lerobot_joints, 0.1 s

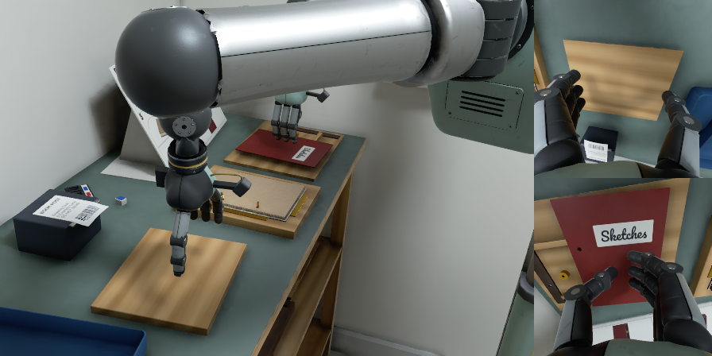R joints 94 41 -122 84 -59 8 37, 566 -303 66, -1 4 -100, -13 99 4, 14, tips 0 -17 145, 23 15 147, 0 15 147, -23 15 147. L joints 90 64 -109 120 -66 -7 72, 429 280 111, 4 -13 -99, -31 94 -13, 118, tips 0 69 145, 23 -67 147, 0 -67 147, -23 -67 147. Torso joints 815. Base. Camera -74 935 654, 44 -77 -46, -86 -51 5
{"right_j1.pos": 94.0, "right_j2.pos": 41.2, "right_j3.pos": -122.4, "right_j4.pos": 84.3, "right_j5.pos": -59.1, "right_j6.pos": 7.8, "right_j7.pos": 36.7, "right_grip.pos": 11, "right_thumb_x.pos": 0.0, "right_thumb_y.pos": -16.9, "right_thumb_z.pos": 144.6, "right_index_x.pos": 23.0, "right_index_y.pos": 15.4, "right_index_z.pos": 146.7, "right_middle_x.pos": 0.0, "right_middle_y.pos": 14.7, "right_middle_z.pos": 146.6, "right_ring_x.pos": -23.0, "right_ring_y.pos": 14.7, "right_ring_z.pos": 146.6, "left_j1.pos": 90.5, "left_j2.pos": 64.0, "left_j3.pos": -108.6, "left_j4.pos": 120.4, "left_j5.pos": -66.5, "left_j6.pos": -6.9, "left_j7.pos": 72.0, "left_grip.pos": 94, "left_thumb_x.pos": 0.0, "left_thumb_y.pos": 68.8, "left_thumb_z.pos": 145.1, "left_index_x.pos": 23.0, "left_index_y.pos": -67.1, "left_index_z.pos": 146.5, "left_middle_x.pos": 0.0, "left_middle_y.pos": -66.8, "left_middle_z.pos": 146.7, "left_ring_x.pos": -23.0, "left_ring_y.pos": -66.7, "left_ring_z.pos": 146.9, "t1.pos": 814.7, "forward.pos": 0.0, "left.pos": 0.0, "turn_left.pos": 0.0}

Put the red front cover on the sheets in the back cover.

{"right_j1.pos": 93.9, "right_j2.pos": 40.3, "right_j3.pos": -122.8, "right_j4.pos": 83.0, "right_j5.pos": -59.5, "right_j6.pos": 7.7, "right_j7.pos": 36.3, "right_grip.pos": 11, "right_thumb_x.pos": 0.0, "right_thumb_y.pos": -17.0, "right_thumb_z.pos": 144.6, "right_index_x.pos": 23.0, "right_index_y.pos": 15.1, "right_index_z.pos": 147.1, "right_middle_x.pos": 0.0, "right_middle_y.pos": 14.6, "right_middle_z.pos": 146.3, "right_ring_x.pos": -23.0, "right_ring_y.pos": 14.6, "right_ring_z.pos": 146.3, "left_j1.pos": 90.5, "left_j2.pos": 64.1, "left_j3.pos": -108.6, "left_j4.pos": 120.5, "left_j5.pos": -66.5, "left_j6.pos": -7.0, "left_j7.pos": 72.1, "left_grip.pos": 94, "left_thumb_x.pos": 0.0, "left_thumb_y.pos": 68.7, "left_thumb_z.pos": 145.2, "left_index_x.pos": 23.0, "left_index_y.pos": -66.9, "left_index_z.pos": 146.2, "left_middle_x.pos": 0.0, "left_middle_y.pos": -66.9, "left_middle_z.pos": 146.6, "left_ring_x.pos": -23.0, "left_ring_y.pos": -66.7, "left_ring_z.pos": 146.8, "t1.pos": 814.7, "forward.pos": 0.0, "left.pos": 0.1, "turn_left.pos": 0.0}
